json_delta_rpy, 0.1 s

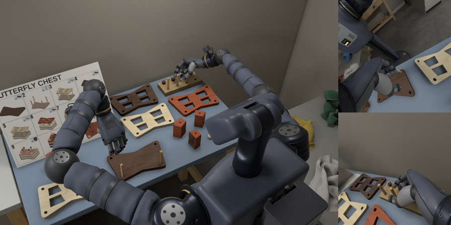R 740 -304 77, -1 78 -63, 100 0 -1, 12, tips 15 28 124, 15 66 126, 7 44 74, -10 40 66, -21 39 59. L 502 185 141, 12 0 -99, 99 0 12, 31, tips 15 -24 124, 21 -70 125, 4 -70 125, -12 -71 122, -27 -72 109. Base. Camera -297 500 1147, 57 -42 -71, -58 -81 1

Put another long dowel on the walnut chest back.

{"right": {"position": {"x": -0.1, "y": 0.1, "z": -2.5}}}
